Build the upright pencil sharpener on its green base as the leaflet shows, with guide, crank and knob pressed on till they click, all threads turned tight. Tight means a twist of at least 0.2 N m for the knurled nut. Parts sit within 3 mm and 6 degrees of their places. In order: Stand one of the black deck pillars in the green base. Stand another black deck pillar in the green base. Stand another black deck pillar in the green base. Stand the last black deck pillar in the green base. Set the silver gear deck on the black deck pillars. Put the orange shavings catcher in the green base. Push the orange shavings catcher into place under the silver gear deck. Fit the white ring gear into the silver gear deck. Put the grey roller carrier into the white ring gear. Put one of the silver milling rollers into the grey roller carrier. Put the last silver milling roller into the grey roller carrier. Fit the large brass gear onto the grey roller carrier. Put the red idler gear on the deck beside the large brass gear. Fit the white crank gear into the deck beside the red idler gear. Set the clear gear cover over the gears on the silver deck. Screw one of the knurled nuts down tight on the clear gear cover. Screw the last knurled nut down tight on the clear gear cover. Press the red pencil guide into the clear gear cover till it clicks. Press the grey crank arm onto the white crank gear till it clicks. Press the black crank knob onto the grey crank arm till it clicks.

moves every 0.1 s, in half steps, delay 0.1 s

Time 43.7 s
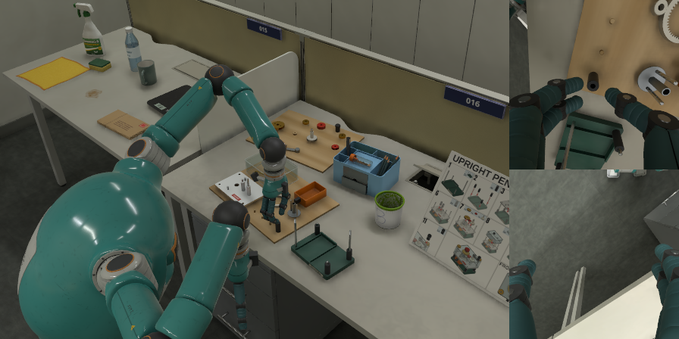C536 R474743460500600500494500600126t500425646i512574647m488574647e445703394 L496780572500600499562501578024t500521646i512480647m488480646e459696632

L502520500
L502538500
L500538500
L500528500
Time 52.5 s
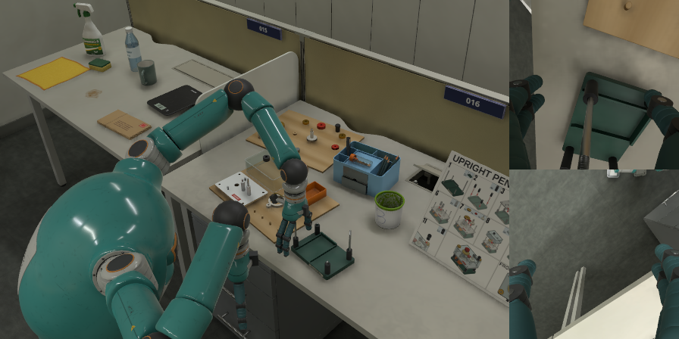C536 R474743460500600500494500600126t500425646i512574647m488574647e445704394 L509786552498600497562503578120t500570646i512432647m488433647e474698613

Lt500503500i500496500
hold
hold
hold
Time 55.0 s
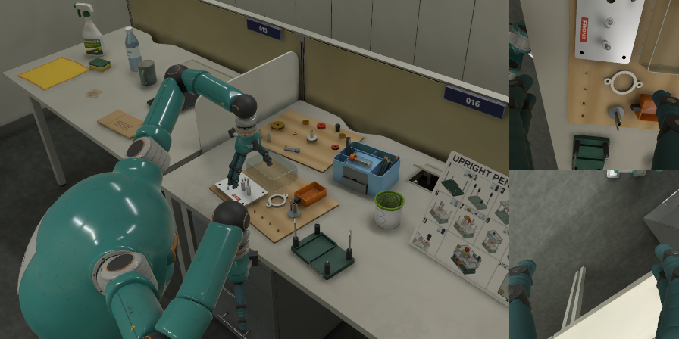C536 R474743460500600500494500600126t500425646i512574647m488574647e445704394 L476762605500600499577501564126t500575645i512426647m488426647e424705656

L452534578502508500500
L463534561502506500500
L475530540
L488518521
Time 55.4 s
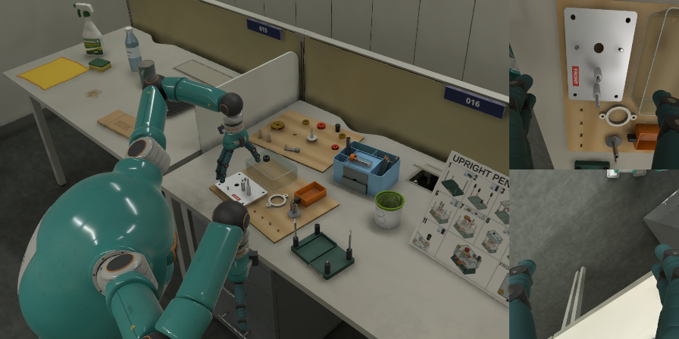C536 R474743461500600500494500600126t500425646i512574647m488574647e445704394 L466769620501600499580500560126t500575645i512426647m488426647e404714660

hold
L500500500
hold
L500504498
L498522496502500502500
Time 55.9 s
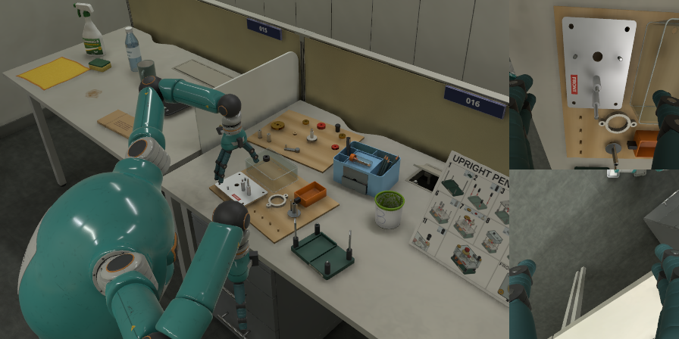C536 R474743460500600500494500600126t500425646i512574647m488574647e445704394 L466771622501600499580500560126t500575645i512426647m488426647e401715660

L496542494502498504500
L498554494
L498556498
L498558500
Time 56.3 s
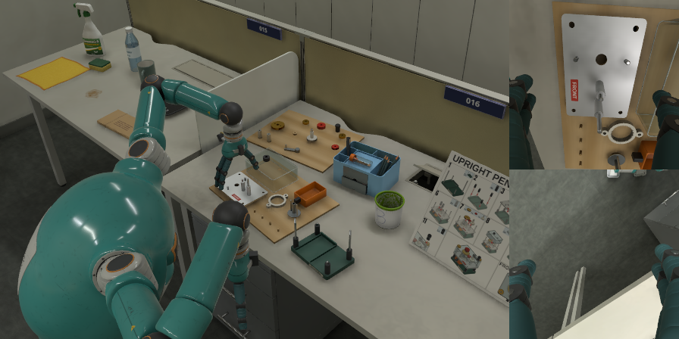C536 R474743460500600500494500600126t500425646i512574647m488574647e445704394 L465779621499600500580501560126t500575645i512426647m488426647e403714660

L500556500
L500542500
L500528500
L500518500
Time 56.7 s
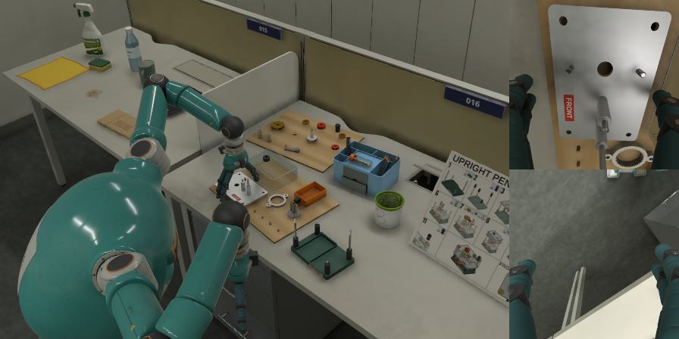C536 R474743461500600500494500600126t500425646i512574647m488574647e445704394 L465789621498600500580501560126t500575645i512426647m488426647e405714660

L500512500
hold
L500502500
hold
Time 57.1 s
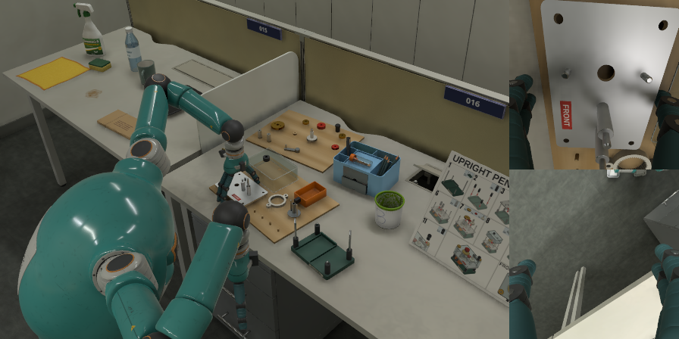C536 R474743460500600500494500600126t500425646i512574647m488574647e445704394 L465793621499600500580501561126t500575645i512426647m488426647e406714660

hold
L500500500
L500498500
Lt500499500
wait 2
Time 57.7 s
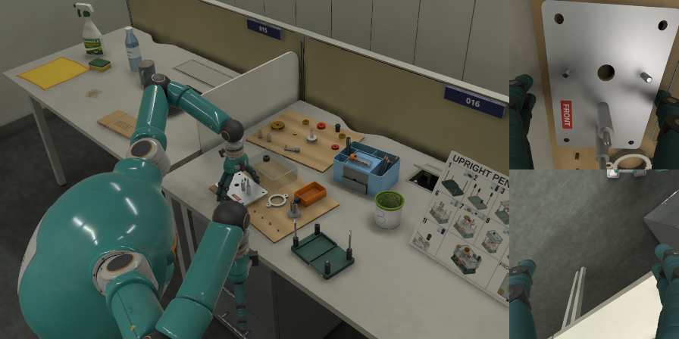C536 R474743460500600500494500600126t500425646i512574647m488574647e445704394 L465793621499600500580501561126t500575645i512426647m488426647e406714660

Lt500494500i500505500m500505500
hold
Lt500498501i500504500
Lt500502500i500504499m500503499
Li500504499m500504499
Li500504500m500504500
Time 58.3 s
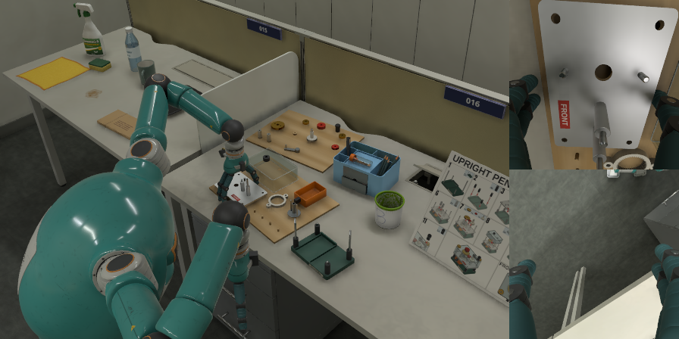C536 R474743460500600500494500600126t500425646i512574647m488574647e445704394 L465793621499600500580501561123t500572646i512431647m488431647e406714660

Lt500501500i500505500m500505500
Li500506500m500505500
Lm500505500
Li500505500m500505500
Li500506500m500505500
Li500506500m500505500
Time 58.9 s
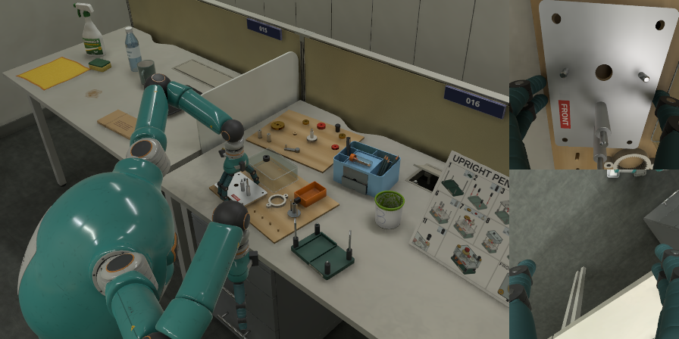C536 R474743460500600500494500600126t500425646i512574647m488574647e445704394 L465792620499600500580501560117t500574645i512441646m488439647e406714660

Li500506500m500505500
Li500501500m500506500
Lm500501500
Lt500487503i500509501m500509501
Lt500475505i500518501m500517501
Lt500466504i500526500m500525500
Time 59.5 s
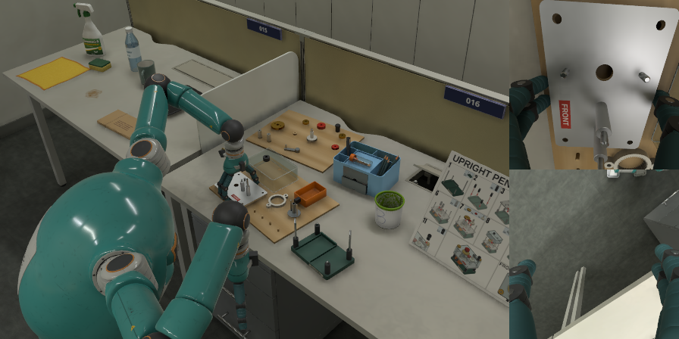C536 R474743460500600500494500600126t500425646i512574647m488574647e445704394 L465793620499600500580501560113t500574645i512444646m488444646e406714660

Lm500525500
Lt500470502i500528499m500528499
Li500529499
hold
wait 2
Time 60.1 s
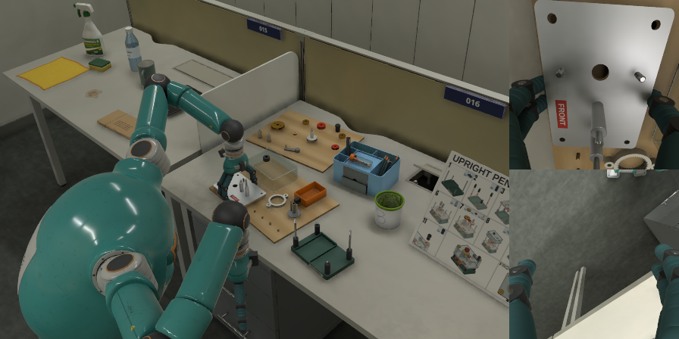C536 R474743460500600500494500600126t500425646i512574647m488574647e445704394 L465792620499600500580501561105t500566646i512444646m488444646e406714660

L502498502e498508502
L502490502
L502478502
L500466500
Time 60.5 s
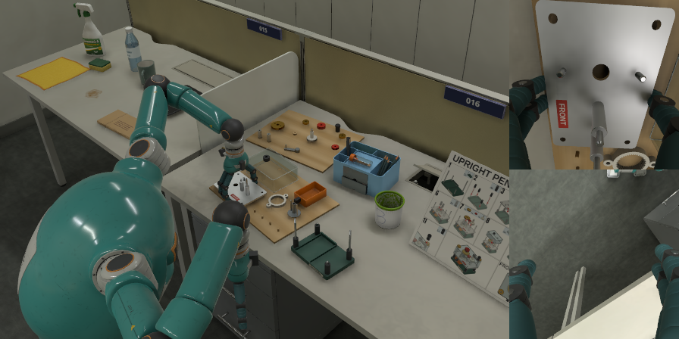C536 R474743461500600500494500600126t500425646i512574647m488574647e445703394 L465791621499600500580501561104t500567646i512445647m488445647e405715660

L500468498
L500482498
hold
hold
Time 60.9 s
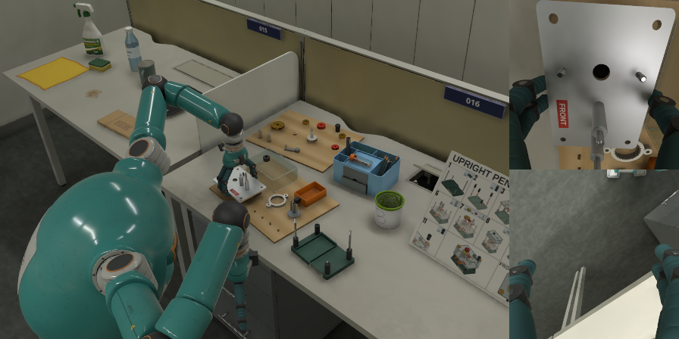C536 R474743461500600500494500600126t500425646i512574647m488574647e445703394 L465786621499600500580501560104t500567646i512445647m488445647e404715660

L500498500
L500492500t500484503i500514501m500514501
L500478500t500499500i500500501m500500501
L500466500t500501500i500498500m500498500
L500462500t500503500i500498500m500498500
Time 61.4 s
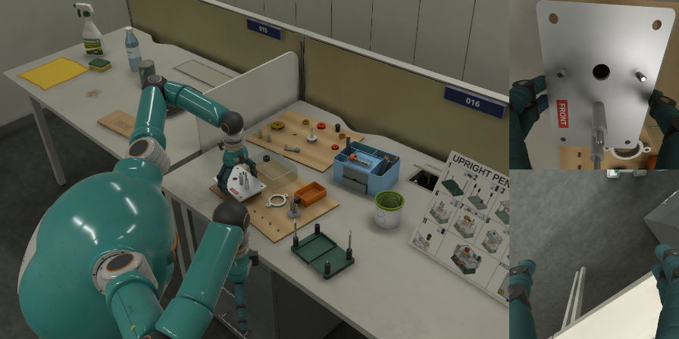C536 R474743461500600500494500600126t500425646i512574647m488574647e445703394 L465784621499600500580501560106t500567646i512444647m488444647e403715660

L500462500t500504500i500497500m500497500
L500466500t500508499i500487500m500487500
L500466500i500485500m500485500
L500466500t500503500i500488500m500488500
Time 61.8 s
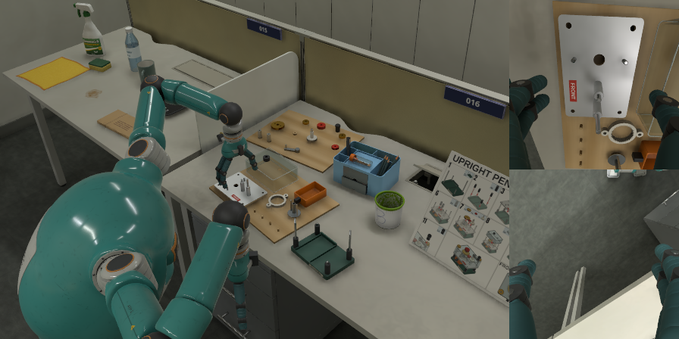C536 R474743460500600500494500600126t500425646i512574647m488574647e445703394 L465776621499600500580501560117t500573646i512439647m488439647e402715660

L500474500i500494499
L500488500i500498500m500498500
Lt500499500
hold
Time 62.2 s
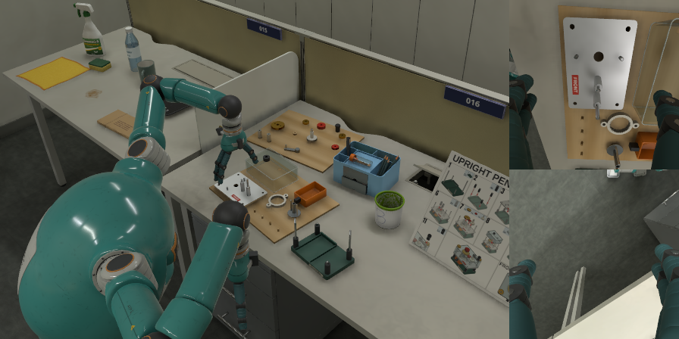C536 R474743460500600500494500600126t500425646i512574647m488574647e445703394 L465771621499600500580501560126t500576645i512426647m488426647e402715660

hold
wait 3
L498522498500498500500
L496544496500496500500
L496556498e502506500
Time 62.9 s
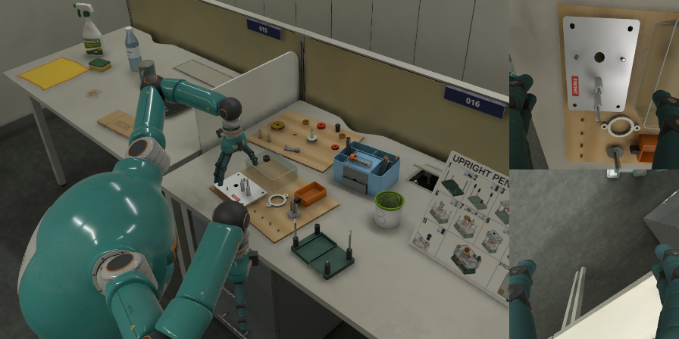C536 R474743460500600500494500600126t500425646i512574647m488574647e445703394 L465773620499600500579501561126t500575645i512426647m488426647e402714660

L500556498
L500556500
L500556500
L500544500
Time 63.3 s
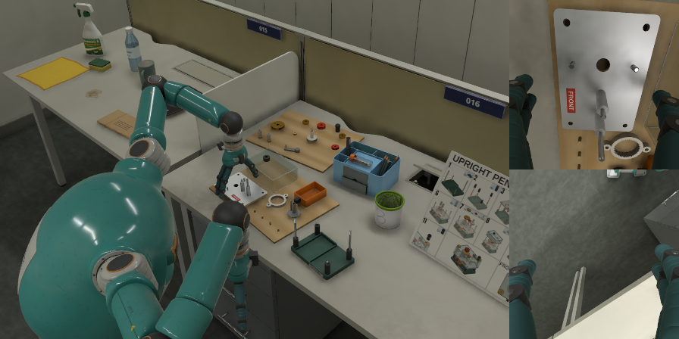C536 R474743460500600500494500600126t500425646i512574647m488574647e445704394 L464787620499600500579501562126t500575645i512426647m488426647e404715660

L500528500
L500516500
L500510500
L500506500
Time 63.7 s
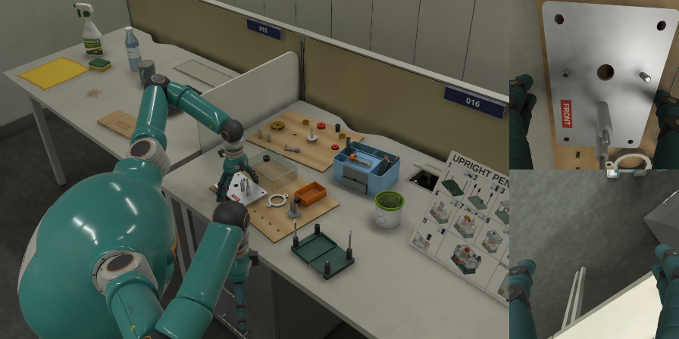C536 R474743460500600500494500600126t500425646i512574647m488574647e445704394 L465792620499600500579501562126t500575645i512426647m488426647e406714660

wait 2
L500502500
L500504500
hold
L500504500
hold
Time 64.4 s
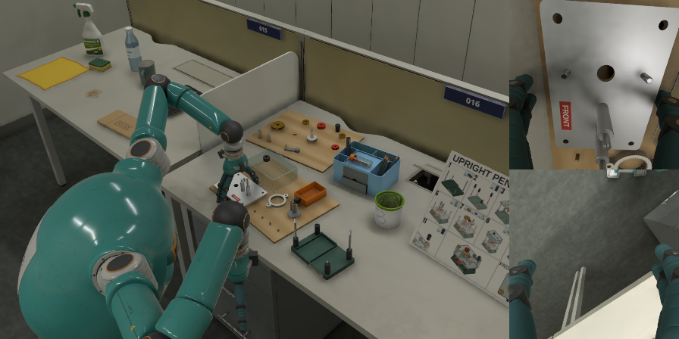C536 R474743460500600500494500600126t500425646i512574647m488574647e445704394 L465793620499600501579500562126t500576645i512426647m488426647e406714660

L500502500498500502500t500499501
hold
hold
L500502500
L500500500
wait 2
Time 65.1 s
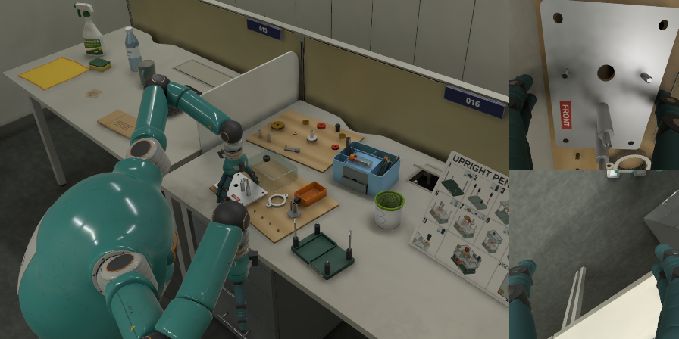C536 R474743460500600500494500600126t500425646i512574647m488574647e445704394 L465793620499600500578500562126t500575646i512426647m488426647e405714660

Lt500495500i500504500m500504500
Li500505500m500505500
Lt500495500
Lt500499500i500504499m500504499
Lt500500501i500504500m500504500
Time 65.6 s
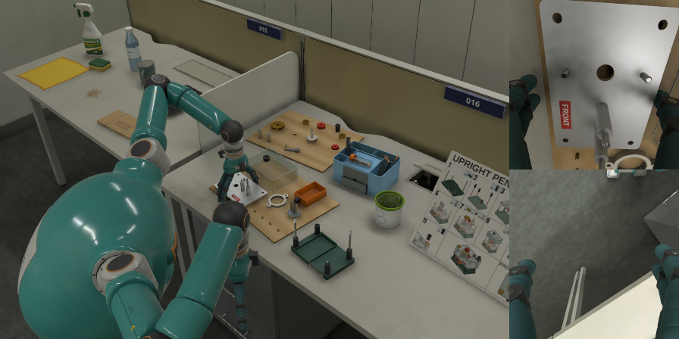C536 R474743460500600500494500600126t500425646i512574647m488574647e445704394 L465793620499600500578501562124t500573645i512432647m488432647e406714660

Lt500500501i500504500m500504500
Li500505500m500505500
hold
Lt500499500i500504500m500504500
Li500504500m500504500
Li500504500m500505500
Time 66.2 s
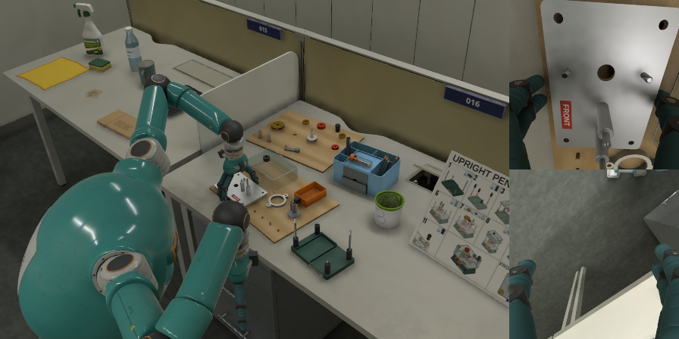C536 R474743460500600500494500600126t500425646i512574647m488574647e445704394 L465793620499600500579501562119t500574645i512438647m488438647e406714660

Li500500499m500499500
Lt500490503i500504501m500504501
Lt500489503i500505501m500505501
Lt500488503i500507501m500508501
Lt500489502i500507501m500508501
Lt500488502i500508501m500508501
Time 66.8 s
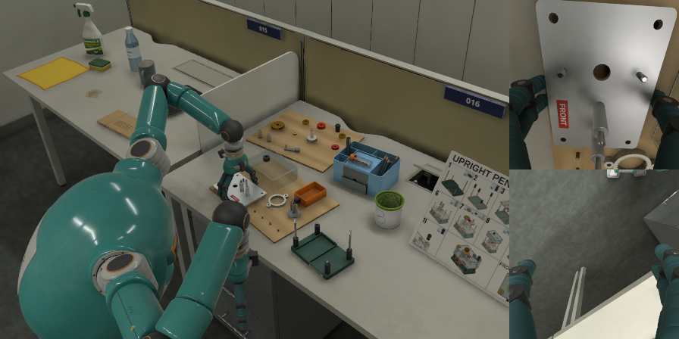C536 R474743460500600500494500600126t500425646i512574647m488574647e445704394 L465793620499600500579501562109t500569646i512443647m488443647e406714660

Lt500488501i500509500m500509500
Lt500487501i500511500m500511500
Lt500485501i500512500m500512500
L500500502t500482502i500514500m500514500
L500494502
L500486500t500481503i500515501m500515501
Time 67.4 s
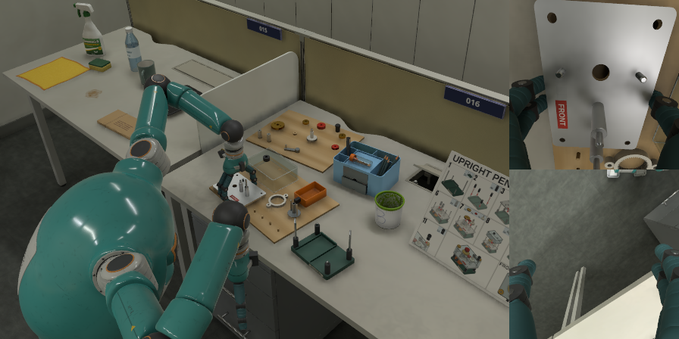C536 R474743460500600500494500600126t500425646i512574647m488574647e445704394 L464793620499600500579501562105t500566645i512444646m488444647e405714660

L502472500t500480503i500516501m500516501
L500464500t500479503
L500472500t500477502i500517500m500517500
hold
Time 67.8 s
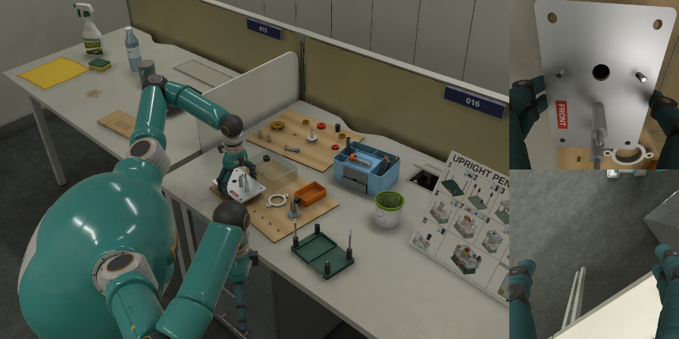C536 R474743461500600500494500600126t500425646i512574647m488574647e445704394 L464787620499600500579501562105t500566645i512445646m488445647e404714660

Lt500475502i500519500m500518500
Li500520500m500520500
Lt500481503i500515501m500515501
L500486500t500494501i500505500m500505500
L500470500t500501500i500499500m500499500
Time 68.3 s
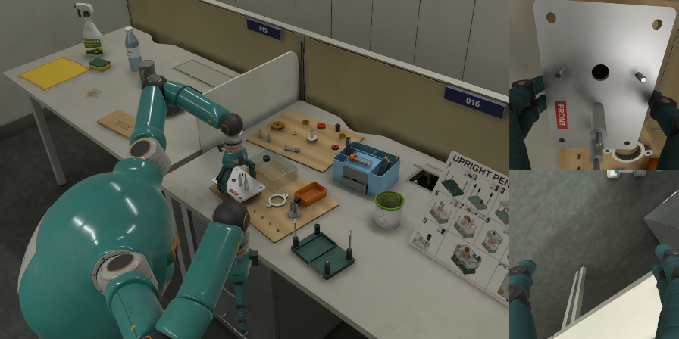C536 R474743461500600500494500600126t500425646i512574647m488574647e445704394 L464787620499600500579501562104t500566645i512445646m488444646e404714660

L500462500t500502500i500498500m500498500e492506501
L500462500t500503500i500497500m500497500e494508502
L500462500t500503500i500495500m500495500e498504500
L502464500t500509500i500487500m500487500e498502502
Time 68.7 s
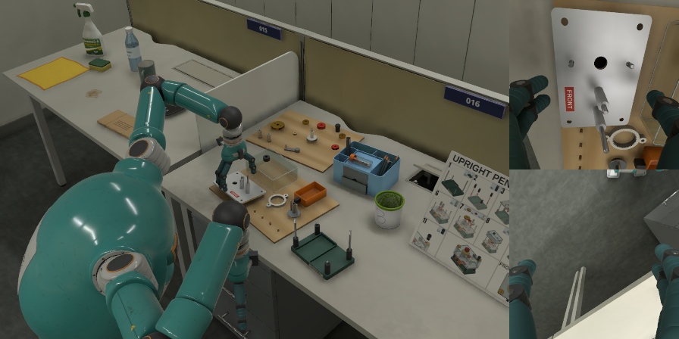C536 R474743460500600500494500600126t500425646i512574647m488574647e445704394 L464779620499600500579501562109t500569645i512442646m488442646e402715660

L500466500t500507500i500489501m500489501
L500468500t500503500i500490500m500490500
L500480500t500499501i500495500m500495500
hold
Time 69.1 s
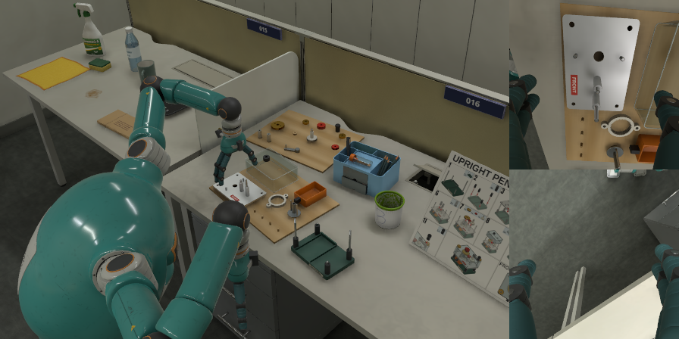C536 R474743461500600500494500600126t500425646i512574647m488574647e445704394 L465773620499600500579501562126t500577645i512430647m488430647e402715660

hold
hold
hold
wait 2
L496522498
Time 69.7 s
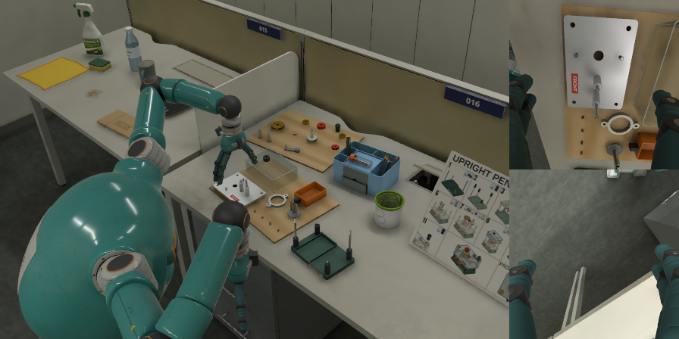C536 R474743460500600500494500600126t500425646i512574647m488574647e445704394 L465771620499600500579501562126t500575646i512426646m488426647e402715660

L492544495
L494554498
L498556500
L500558500
